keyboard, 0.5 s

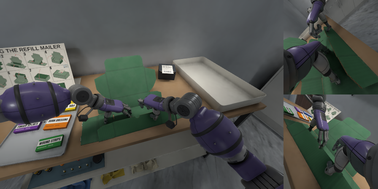R 22 425 345, -24 95 21, -72 -31 62, 28, tips 16 18 106, 16 78 108, 6 43 75, -10 40 66. L -118 460 333, 1 100 9, -96 3 -29, 96, tips 15 13 123, 21 -106 124, 3 -107 126, -12 -107 121. Base. Head -4 42. Camera 474, 0 67 74, 100 0 0

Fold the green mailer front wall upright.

R> d16 r33 s44 i3 j3 thumb 0 -2 1 L> x6 thumb 0 -1 0
